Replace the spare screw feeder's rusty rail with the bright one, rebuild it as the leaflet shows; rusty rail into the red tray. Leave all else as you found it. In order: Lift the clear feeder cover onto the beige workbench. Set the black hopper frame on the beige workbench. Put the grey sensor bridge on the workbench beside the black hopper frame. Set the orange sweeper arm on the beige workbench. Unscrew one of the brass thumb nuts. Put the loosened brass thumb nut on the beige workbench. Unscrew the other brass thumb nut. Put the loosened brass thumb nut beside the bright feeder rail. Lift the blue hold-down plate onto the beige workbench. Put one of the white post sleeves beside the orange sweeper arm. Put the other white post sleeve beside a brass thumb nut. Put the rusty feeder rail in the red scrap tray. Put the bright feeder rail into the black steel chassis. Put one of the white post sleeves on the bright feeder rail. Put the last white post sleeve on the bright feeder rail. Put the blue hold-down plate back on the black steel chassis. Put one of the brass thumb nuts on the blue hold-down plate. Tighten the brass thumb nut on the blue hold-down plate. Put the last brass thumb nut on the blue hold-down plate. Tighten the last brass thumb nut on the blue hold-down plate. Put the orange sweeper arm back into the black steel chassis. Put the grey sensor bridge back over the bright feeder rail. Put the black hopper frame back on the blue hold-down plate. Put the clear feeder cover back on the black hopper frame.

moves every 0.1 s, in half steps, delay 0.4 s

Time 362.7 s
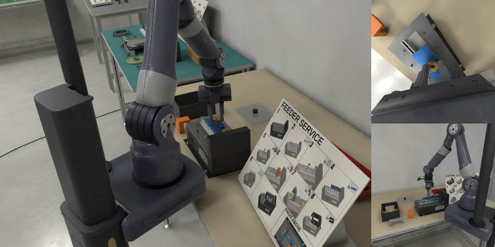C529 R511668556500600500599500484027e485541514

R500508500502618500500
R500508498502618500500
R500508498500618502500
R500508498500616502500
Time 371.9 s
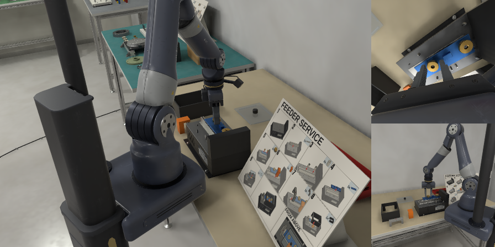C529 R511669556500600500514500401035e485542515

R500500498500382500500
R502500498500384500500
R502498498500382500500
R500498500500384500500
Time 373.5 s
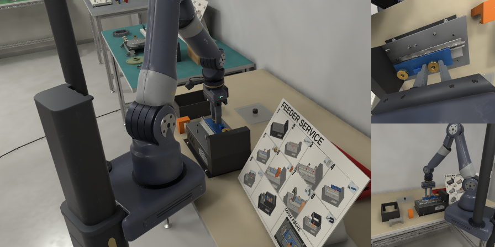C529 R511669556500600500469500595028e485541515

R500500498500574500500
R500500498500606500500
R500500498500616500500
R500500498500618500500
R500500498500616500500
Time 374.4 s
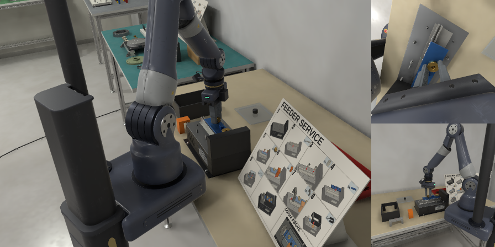C529 R511669556500600500558500582027e485541515

R498500496500616500500
R498500496500618500500
R498500496500616500500
R498500496500618500500
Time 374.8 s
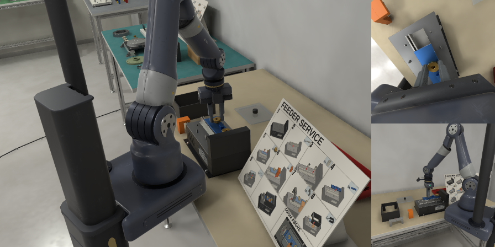C529 R512669556500600500600500506027e485542515

R498500496500616500500
R498500498500618500500
R498500498502616500500
R498500498502616500500
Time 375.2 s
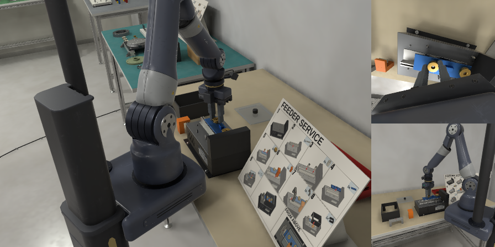C529 R512669556500600500567500426027e485542515

R498500498502616502500
R498500498502616502500
R498500498500618500500
R498500498500616500500
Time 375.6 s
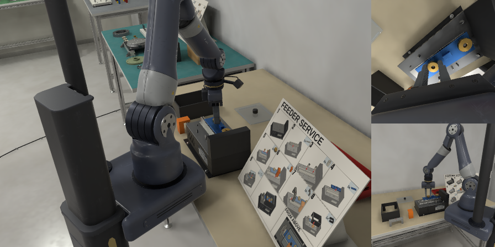C529 R512669556501600500484500401027e485542515

R498500500502616500500
R498500500502616500500
R498500500500590500500
R498500500500544500500
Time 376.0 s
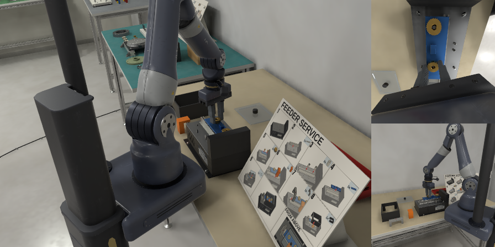C529 R512669556500600500413500450027e485542515

hold
hold
R500500498500500500500
hold
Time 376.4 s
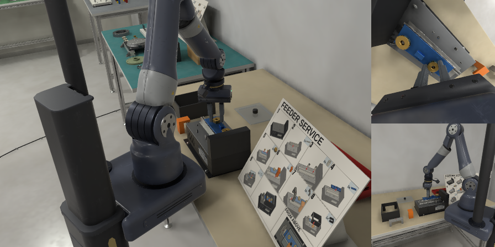C529 R511669556500600500404500528027e485542515

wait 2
R500500498500500500510
R500500498500500500509
R500498500
R500498500
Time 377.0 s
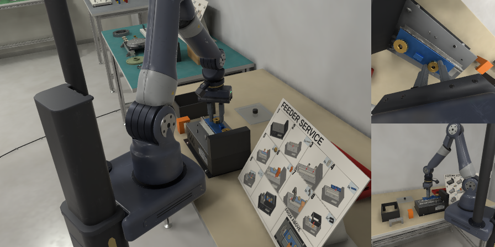C529 R511669556500600500406500533027e485542515

R500498500500496500500
R500500498502458500500
R500500498502412500500
R500500498500390500500
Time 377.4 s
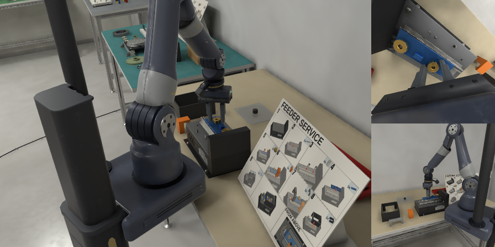C529 R511669556500600500406500533036e485542515

R500500500500384500500
R500500500500384500500
R500498498500382500500
R500498498500384500500
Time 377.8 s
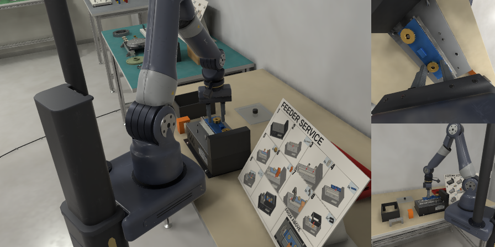C529 R511669556500600500401500489036e485542515

R500500498500382500500
R500500498500384500500
R500500498500384500500
R500498498500384500500
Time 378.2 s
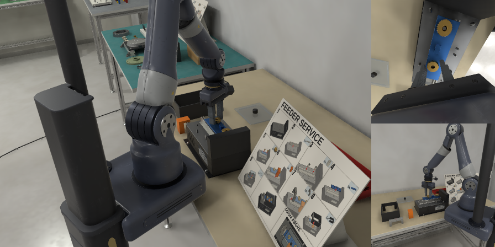C529 R511669556500600500446500416036e485542515

R500498498500386500500
R500500500500384500500
R500500500500382500500
R500500498500382500500
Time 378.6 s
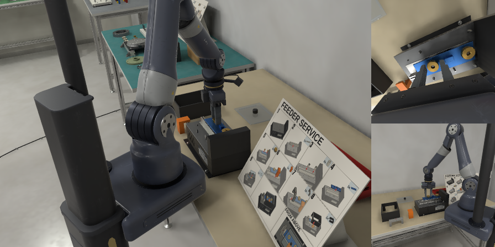C529 R511669556500600500532500405036e485542515

R500498498500384500500
R502498498500382500500
R502498498500382500500
R500500498500382500500
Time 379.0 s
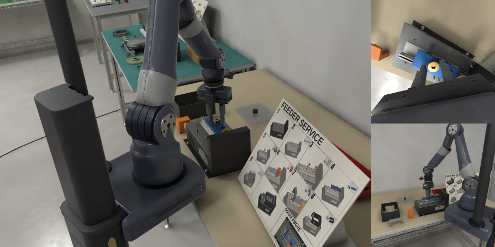C529 R511669556500600500594500465036e485542515

R500500498500384500500
R500500498500384500500
R500500498500382500500
R500498500500384500500
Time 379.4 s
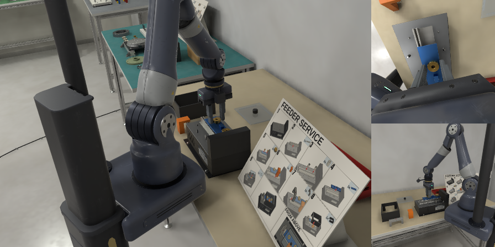C529 R511669556500600500586500551036e485542515

R500498500502386500465
R500500498502422500500
R500500498500468500500
hold
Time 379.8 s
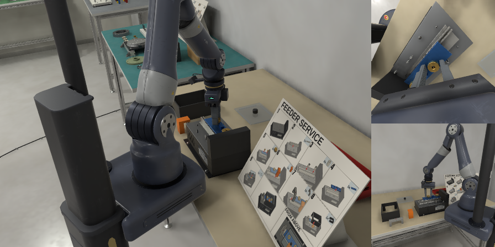C529 R511669556500600500514500599036e485542515

R500500498500504500500
R500500498500540500500
R500500498500586500500
R500500498500610500500
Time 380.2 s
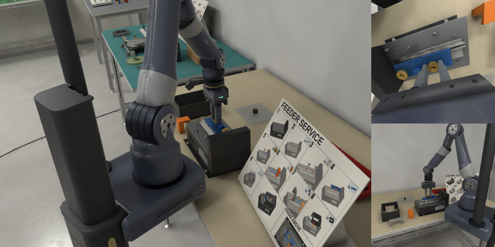C529 R511669556500600500469500595027e485542515

R500500498500616500500
R500500498500616500500
R500500498500618500500
R500500498500616500500
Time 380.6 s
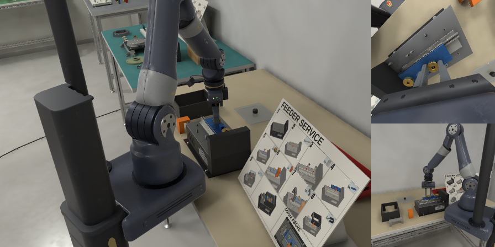C529 R511669556500600500512500599027e485542515

R500500496500616500500
R500500496500618500500
R500500496500616500500
R498500496500618500500
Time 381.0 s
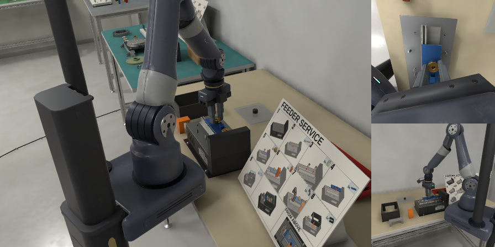C529 R511669556500600500585500553027e485542515

R498500496500616500500
R498500496500616500500
R498500496500618502500
R498500496500614502500
